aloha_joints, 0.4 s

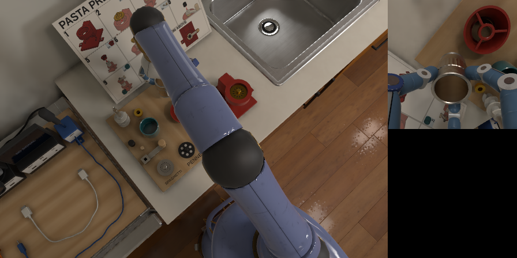R joints -12 40 -22 66 14 76 -116, 623 -5 1028, 1 0 -100, -29 96 -1, 44, tips 0 -30 146, 25 13 145, -26 19 146. Torso joints 523. Base. Camera 258 127 1759, 26 -15 -96, -59 -81 -3
[-0.202, 0.697, -0.378, 1.150, 0.244, 1.329, -2.020, 0.31, 0.000, -0.030, 0.146, 0.025, 0.013, 0.145, -0.026, 0.019, 0.146, 0.523, 0.000, 0.000, 0.000]

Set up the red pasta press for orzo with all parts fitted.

[-0.055, 0.471, -0.320, 1.386, 0.152, 1.304, -2.549, 0.20, 0.000, 0.000, 0.132, -0.008, -0.003, 0.125, 0.006, -0.008, 0.123, 0.523, 0.000, 0.000, 0.000]
